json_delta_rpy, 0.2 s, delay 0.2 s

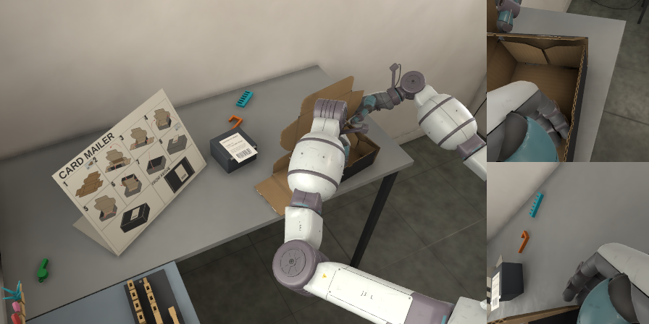R 916 -19 92, -39 91 -12, 73 23 -64, 49, tips 22 27 152, 30 94 154, 6 100 155. L 754 112 38, -48 20 -85, -60 63 49, 57, tips 22 -16 153, 29 -95 154, 6 -93 152. Base. Camera 90 745 1081, 61 -27 -75, -41 -91 0

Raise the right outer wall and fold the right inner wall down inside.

{"right": {"position": {"x": -3.6, "y": 3.7, "z": -1.4}, "rotation": {"roll": -1.6, "pitch": -1.7, "yaw": -2.9}, "grip": 0.45, "thumb": {"thumb_x": 0.2, "thumb_y": -3.6, "thumb_z": 0.0}, "index": {"index_x": 0.0, "index_y": 2.8, "index_z": 0.0}, "middle": {"middle_x": 0.2, "middle_y": 3.4, "middle_z": 0.0}}, "left": {"grip": 0.50}}
